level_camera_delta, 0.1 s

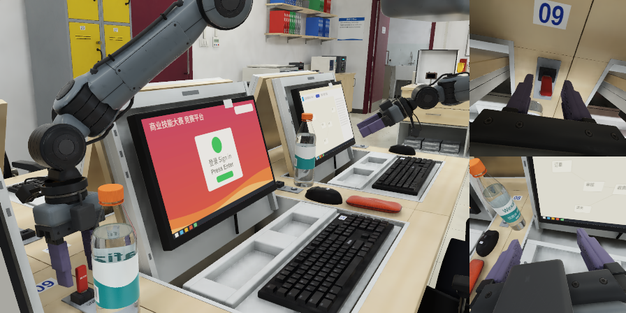R 419 242 1335, -83 53 17, 20 1 98, 94. L -250 352 619, 12 99 -7, 55 -1 84, 47. Base. Camera 406, 0 24 97, 100 -1 0

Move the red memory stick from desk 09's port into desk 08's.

R500506500 L499505500 B500500500
